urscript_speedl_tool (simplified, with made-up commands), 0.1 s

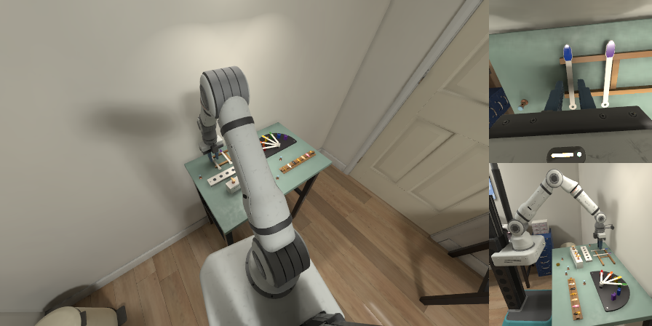R -163 666 612, 0 100 -1, 83 0 56, 24. Camera 706, 0 76 65, 100 0 0

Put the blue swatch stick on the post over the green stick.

speedl(in_tool([0.002, 0.000, 0.052, 0.00, 0.00, 0.00]), a=5)
rq_move(200)
